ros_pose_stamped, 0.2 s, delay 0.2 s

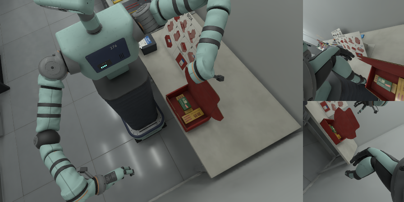R 551 -179 1131, 18 17 -97, 0 99 17, 26, tips 13 20 104, 17 59 106, 3 59 105. L 335 307 1196, 0 -1 -100, 83 -55 1, 70, tips 13 3 105, 18 -80 105, 3 -81 105. Base. Camera 624 -7 1859, -39 10 -92, 48 87 -11
right_pose: {position: {x: 0.5505, y: -0.1795, z: 1.1312}, orientation: {x: 0.009, y: 0.992, z: 0.086, w: 0.088}}
right_gripper: {position: 0.0261}
right_thumb: {thumb_x: 0.0127, thumb_y: 0.0200, thumb_z: 0.1043}
right_index: {index_x: 0.0173, index_y: 0.0586, index_z: 0.1056}
right_middle: {middle_x: 0.0032, middle_y: 0.0589, middle_z: 0.1050}
left_pose: {position: {x: 0.3346, y: 0.3065, z: 1.1965}, orientation: {x: 0.881, y: 0.473, z: -0.001, w: 0.005}}
left_gripper: {position: 0.0704}
left_thumb: {thumb_x: 0.0125, thumb_y: 0.0025, thumb_z: 0.1045}
left_index: {index_x: 0.0178, index_y: -0.0803, index_z: 0.1053}
left_middle: {middle_x: 0.0034, middle_y: -0.0807, middle_z: 0.1053}
base: {forward: 0.0000, left: 0.0000, turn_left: 0.000}

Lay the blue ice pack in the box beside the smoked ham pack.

right_pose: {position: {x: 0.5505, y: -0.1788, z: 1.1314}, orientation: {x: 0.009, y: 0.992, z: 0.085, w: 0.088}}
right_gripper: {position: 0.0262}
right_thumb: {thumb_x: 0.0128, thumb_y: 0.0202, thumb_z: 0.1046}
right_index: {index_x: 0.0173, index_y: 0.0584, index_z: 0.1051}
right_middle: {middle_x: 0.0033, middle_y: 0.0584, middle_z: 0.1054}
left_pose: {position: {x: 0.3405, y: 0.4075, z: 1.1992}, orientation: {x: 0.827, y: 0.562, z: 0.002, w: -0.004}}
left_gripper: {position: 0.0701}
left_thumb: {thumb_x: 0.0126, thumb_y: 0.0026, thumb_z: 0.1045}
left_index: {index_x: 0.0177, index_y: -0.0805, index_z: 0.1053}
left_middle: {middle_x: 0.0035, middle_y: -0.0802, middle_z: 0.1052}
